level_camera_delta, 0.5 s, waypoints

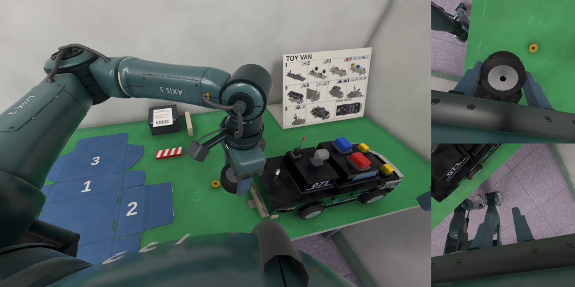R 328 236 110, 0 100 1, 97 0 -24, 31. L 44 332 220, 0 100 0, -29 0 96, 65. Base. Head 16 46. Camera 512, 0 72 70, 100 0 0

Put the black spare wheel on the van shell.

R500501499 L597474526501509501496 B500500500 E499500
